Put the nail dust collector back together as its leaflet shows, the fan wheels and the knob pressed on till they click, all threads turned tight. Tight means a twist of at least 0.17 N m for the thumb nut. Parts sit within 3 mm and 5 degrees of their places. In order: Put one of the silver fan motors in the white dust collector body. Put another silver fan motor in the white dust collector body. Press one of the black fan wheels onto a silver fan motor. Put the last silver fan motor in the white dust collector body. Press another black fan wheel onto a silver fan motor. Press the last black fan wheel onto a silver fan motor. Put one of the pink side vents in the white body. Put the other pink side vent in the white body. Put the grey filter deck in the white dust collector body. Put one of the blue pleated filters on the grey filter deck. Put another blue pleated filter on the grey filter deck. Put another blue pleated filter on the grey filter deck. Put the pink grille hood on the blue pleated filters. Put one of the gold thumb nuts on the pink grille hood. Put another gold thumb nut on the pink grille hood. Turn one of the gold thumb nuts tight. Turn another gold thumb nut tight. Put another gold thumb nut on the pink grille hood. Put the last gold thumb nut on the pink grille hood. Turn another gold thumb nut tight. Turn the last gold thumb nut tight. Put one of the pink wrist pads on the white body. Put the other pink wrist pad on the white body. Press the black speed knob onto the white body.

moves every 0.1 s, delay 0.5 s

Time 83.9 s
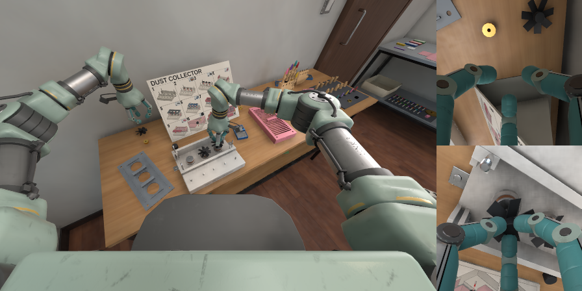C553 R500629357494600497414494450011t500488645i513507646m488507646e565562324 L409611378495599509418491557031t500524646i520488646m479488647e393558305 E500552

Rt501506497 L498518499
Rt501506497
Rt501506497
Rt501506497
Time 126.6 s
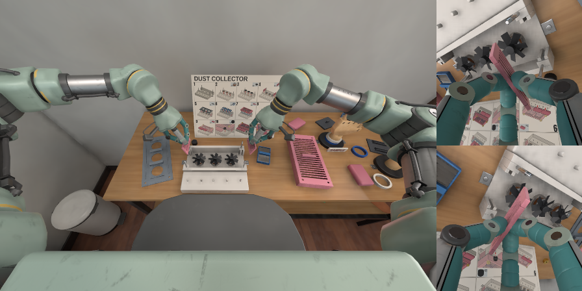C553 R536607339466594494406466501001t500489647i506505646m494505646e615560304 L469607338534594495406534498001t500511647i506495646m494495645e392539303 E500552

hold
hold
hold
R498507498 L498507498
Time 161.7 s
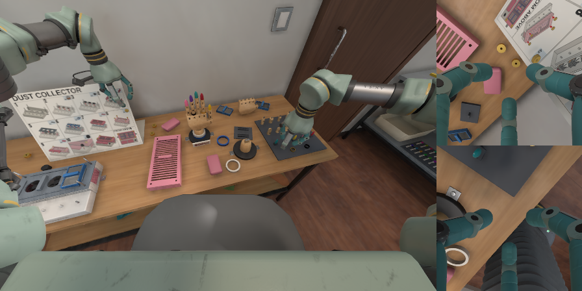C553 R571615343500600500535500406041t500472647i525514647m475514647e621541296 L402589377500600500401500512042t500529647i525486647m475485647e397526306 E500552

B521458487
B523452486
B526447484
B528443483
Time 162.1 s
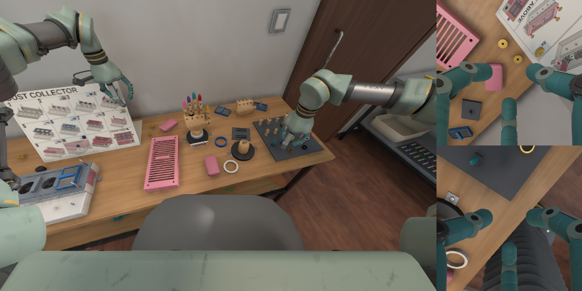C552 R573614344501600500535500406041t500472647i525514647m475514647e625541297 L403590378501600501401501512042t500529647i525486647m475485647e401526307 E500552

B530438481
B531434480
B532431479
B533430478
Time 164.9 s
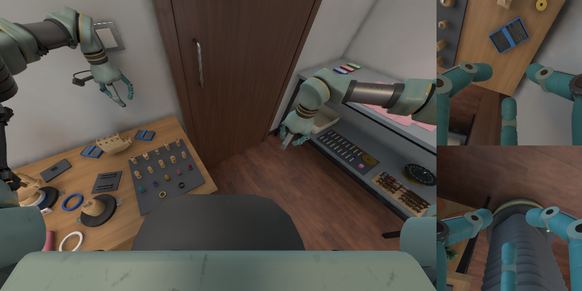C553 R572615344500600500535500406041t500472647i525514647m475514647e623541296 L402590377500600500401500512042t500529647i525486647m475485647e399526306 E500552

hold
hold
L501507498
L501517499
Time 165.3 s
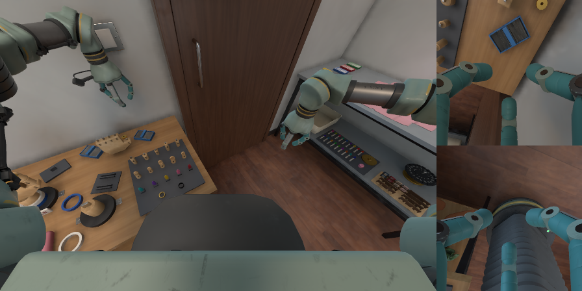C553 R572615343500600500535500406041t500472647i525514647m475514647e623541296 L402590377500600500401500512042t500529647i525486647m475485647e399526306 E500552

L501532499
L502545500
L503558500
L503565500
L503564500500500500500
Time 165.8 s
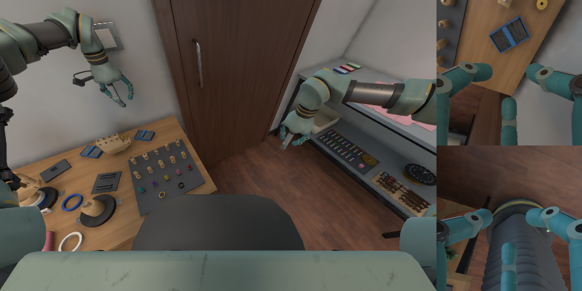C553 R572615343500600500535500406041t500472647i525514647m475514647e623541296 L402591377500600500401500512042t500529647i525486647m475485647e399527306 E500552

L503558500
L502546500
L502533499
L501519499
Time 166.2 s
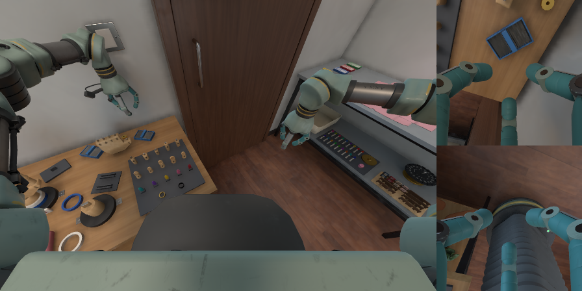C553 R572615343500600500535500406041t500472647i525514647m475514647e623541296 L403606378500600500401500512042t500529647i525486647m475485647e398535308 E500552

L501509498
hold
hold
hold
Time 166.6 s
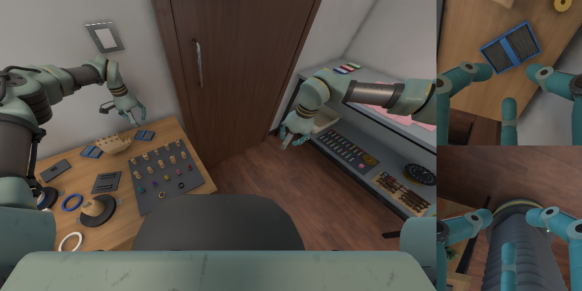C553 R572615343500600500535500406041t500472647i525514647m475514647e623541296 L404622378500600500401500512042t500529647i525486647m475485647e399545310 E500552

hold
hold
hold
L499499498
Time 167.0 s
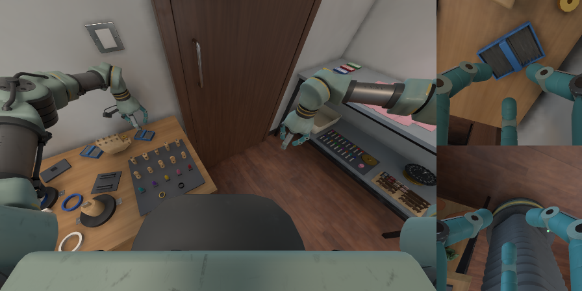C553 R572615343500600500535500406041t500472647i525514647m475514647e623541296 L404625378500600500401500512042t500529647i525486647m475485647e399546310 E500552

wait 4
L500504498
L500511497
L500521497
L500528496
L500531497
L500530497
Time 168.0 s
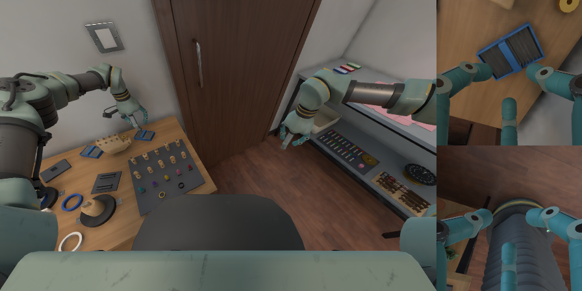C553 R572615343500600500535500406041t500472647i525514647m475514647e623541296 L403625378500600500401500512042t500529647i525486647m475485647e399547310 E500552

L500524498
L500518498t500495500i496502500m504502500
L500512498t500488500i489506500m510506500
L500506498t500488500m510506500
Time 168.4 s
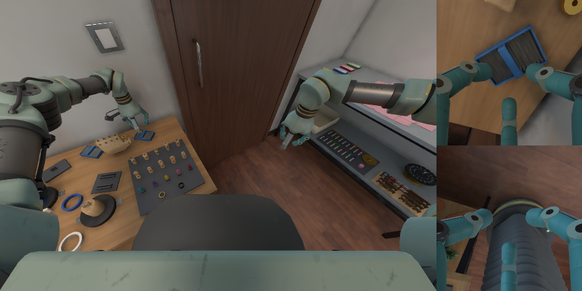C553 R572615343500600500535500406041t500472647i525514647m475514647e623541296 L403631378500600500401500512042t500529647i525486647m475485647e399551310 E500552

Lt500488500i489506500m511506500
Lt500494500i495503500m505503500
Lt500500499i500500499m505503499
L500502498t500492496i491506495m508506495
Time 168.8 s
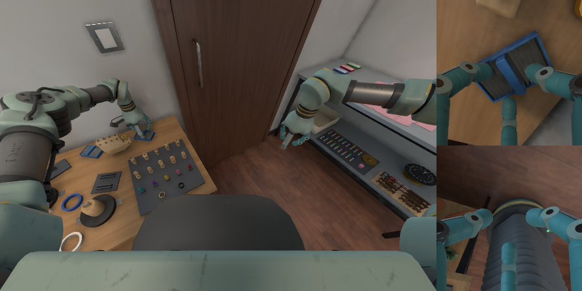C553 R572615343500600500535500406041t500472647i525514647m475514647e623541296 L403639378500600500401500512037t500526647i523487647m477486647e401556311 E500552

Lt500485492i482511489m517511489
Lt500479488i477515484m522514484
R500499498500501500500 L500499497t500480489i483515487m517515487
R503498498500505500500 L500492497500502500500i488515490m512515490
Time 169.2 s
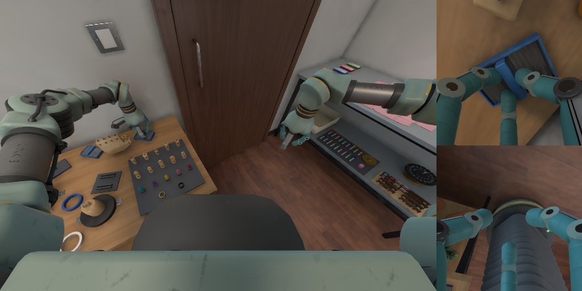C553 R572615344500600500535500406041t500472647i525514647m475514647e623541297 L403640378500600500401500512017t500516648i514491648m486491648e401556311 E500552

R507499497500511500500 L500482497500506500500
R513498496500520500500 L501466495500514500500i484513488m515513488
R518499495500529500500 L503452491500523500500
R523499494500537500500 L507443480500534500500
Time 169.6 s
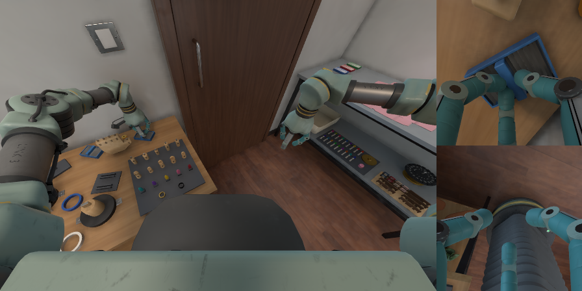C553 R572615344500600500535500406041t500472647i525514647m475514647e623541296 L403640378500600500401500512007t500514646i506492644m494492644e401556311 E500552

R526499493500543500500 L510441469500542500500
R527499493500546500500 L513448457499546500500
R526498493501548500500 L516457448499548500500
R525499494500549500500 L518468442499549500500
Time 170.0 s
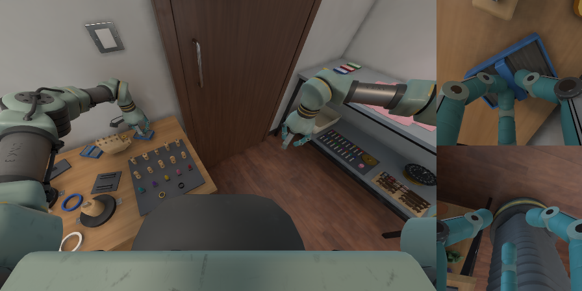C553 R574615343500600500524500403041t500472647i525514647m475514647e625542294 L403635377500600500402500519007t500515646i506492644m494492644e398551309 E500552

R524499494500549500500 L520476438499550500500
R524499494500549500500 L520481436499550499500e473479466
R524499494500549500500 L521483434499550499500e474486466
R524499494500549500500 L521484433500549499500e474494466
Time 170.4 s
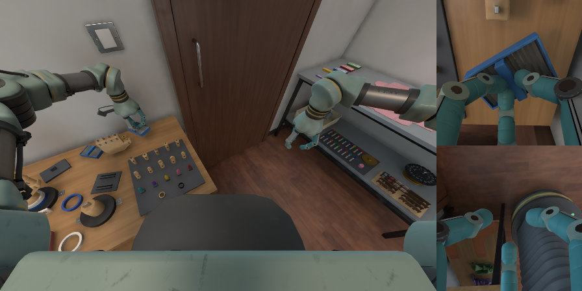C553 R581615342500600500481500402041t500472647i525514647m475514647e629544289 L406619369500600500418499557007t500514646i505492644m494492644e389538301 E500552

R523499494500549500500 L522484432500548499500
R523499494500549500500 L520485436500543500500
R523498495500549500500 L518486443500537500500i486514488
R523499494500550500500 L514489454499528500500
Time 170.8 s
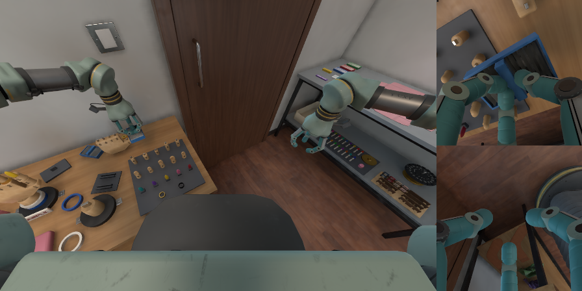C553 R589615340500600500436500423041t500472647i525514647m475514647e633546284 L412612352500600500456500590007t500514646i505492644m494492644e379531290 E500552

R523499495500550500500 L511492466499520500500
R523499494500549500500e505501489
R523499495500549500500 L503497489
R524498494500549500500
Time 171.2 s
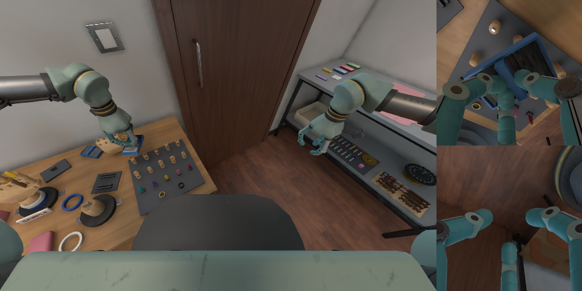C553 R596615339500600500407500463041t500472647i525514647m475514647e636548280 L418607333500600501503499600007t500514646i505492644m494492644e372530280 E500552

R524499494500549500500
R524499493500549500500
R525499493500549500500
R526499493500549500500
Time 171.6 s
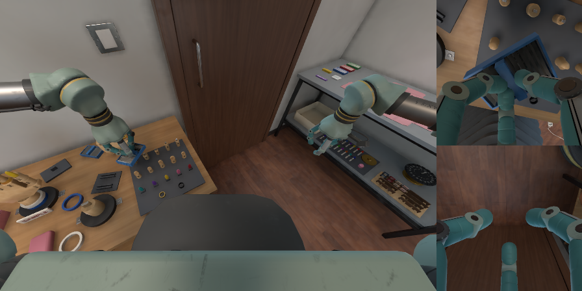C553 R602615338500600500401500513041t500472647i525514647m475514647e638549276 L422605323500600500524500597007t500515646i506492644m494492644e370530277 E500552

R526499494500548500500
R525499494500544500500
R523498495500539500500
R518498495500530500500
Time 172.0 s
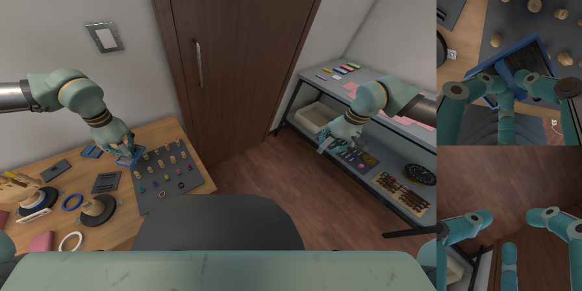C553 R610615336500600500420499560041t500472647i525514647m475514647e640550272 L422605322500600500525500597007t500515646i506492644m494492644e370530277 E500552

R513498496500522500500
R508498497500513500500
hold
hold
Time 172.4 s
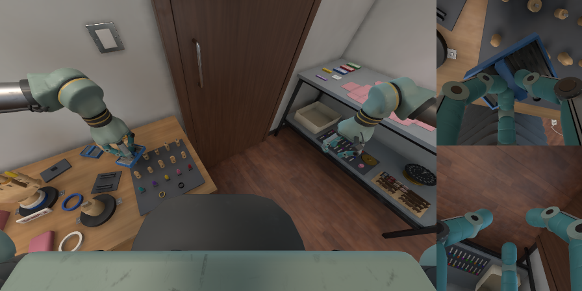C553 R617615335499600500457499590041t500472647i525514647m475514647e642551268 L422605322500600500525500597007t500515646i506492644m494492644e370530277 E500552

hold
R500499499
hold
hold
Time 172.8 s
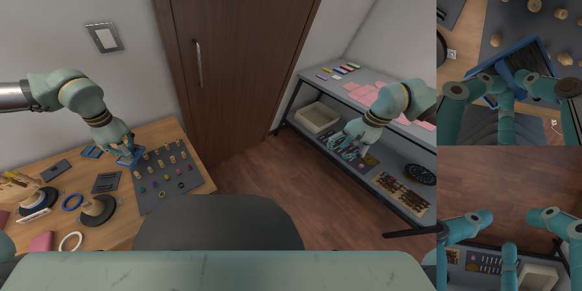C553 R622615334499600500479500598041t500472647i525514647m475514647e642551266 L422605322500600500525500597007t500515646i506492644m494492644e370530277 E500552

hold
R499499499
R498499499
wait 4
B499502503
B498507512
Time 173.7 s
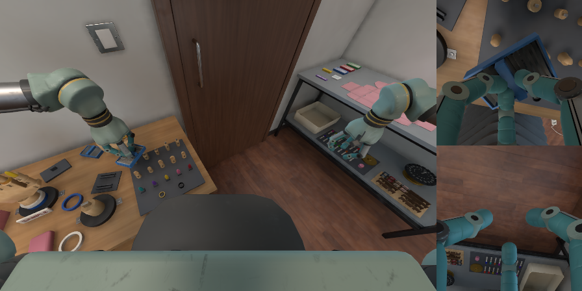C553 R622615334499600500480500598041t500472647i525514647m475514647e642552266 L422605322500600500525500597007t500515646i506492644m494492644e370530277 E500552

L499499499 B495515526
R497496498500500499500 B491524541
B488532554
L495500498 B485538565
R497497498 B483542573
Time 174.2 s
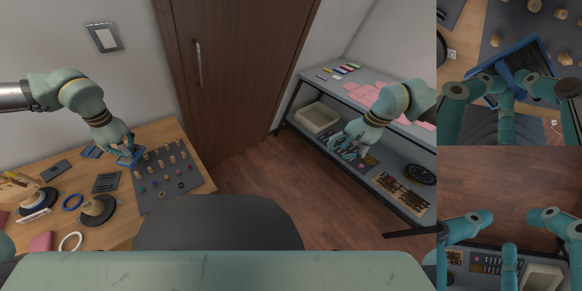C553 R621615334499600500480500598041t500472647i525514647m475514647e641552267 L422605322500600500525500597007t500515646i506492644m494492644e369530276 E500552

B482544579
B481546581
Li487515488m515514488 B481546581
B482545578
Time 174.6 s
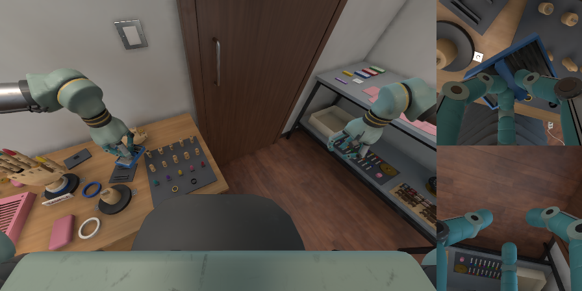C553 R621615334500600500480500598041t500472647i525514647m475514647e638551268 L421605322500600500525500597007t500515646i506492644m494492644e365530272 E500552

B484541573
Li485513488m515513488 B485536564
B488530553
B491523540
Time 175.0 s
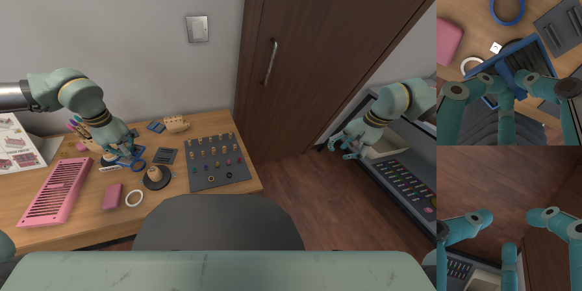C553 R622615334500600500480500598041t500472647i525514647m475514647e639551269 L422605322500600500525500597007t500515646i506492644m494492644e367530272 E500552

B495515526
B498507513
B502505510
B505510518
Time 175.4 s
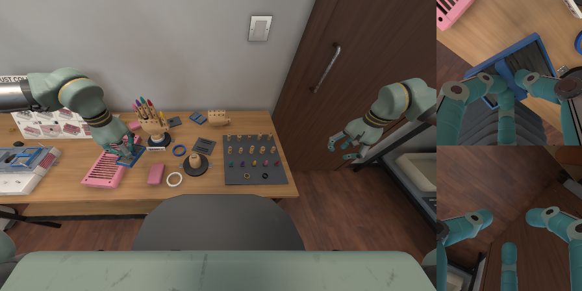C553 R622615334500600500480500598041t500472647i525514647m475514647e642552268 L422605322501600500525500597007t500515646i506492644m494492644e370530274 E500552

B509519533
B513527547
B516534560
B518540569
